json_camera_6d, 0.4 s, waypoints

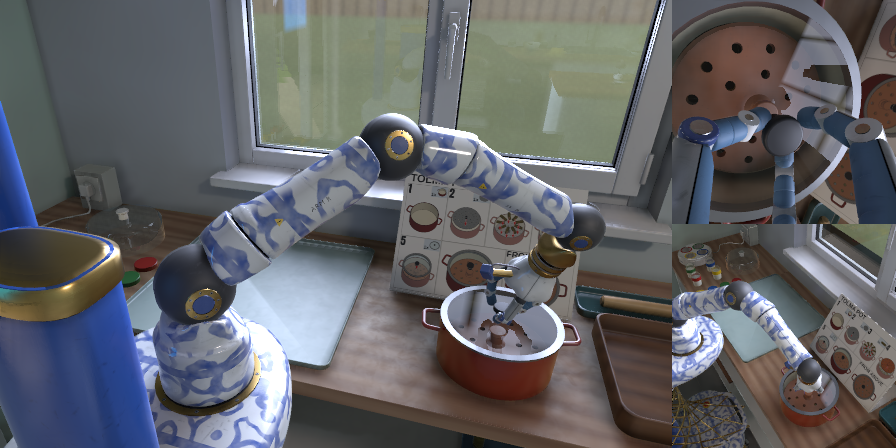R 320 165 948, -23 64 74, 44 -61 66, 27, tips 0 -21 146, 19 11 146, -19 11 146. Base. Camera 702, 1 -89 -45
{"arm": {"position": [0.320, 0.165, 0.948], "rotation": [-0.869, -0.476, 0.136, 0.437, -0.608, 0.663], "gripper": 0.027, "thumb": [0.000, -0.021, 0.146], "index": [0.019, 0.011, 0.146], "middle": [-0.019, 0.011, 0.146]}, "base": [0.000, 0.000, 0.000]}

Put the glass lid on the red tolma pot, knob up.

{"arm": {"position": [0.321, 0.161, 0.945], "rotation": [-0.869, -0.475, 0.136, 0.436, -0.609, 0.662], "gripper": 0.048, "thumb": [0.000, -0.031, 0.146], "index": [0.027, 0.015, 0.147], "middle": [-0.030, 0.017, 0.146]}, "base": [0.000, 0.000, 0.000]}
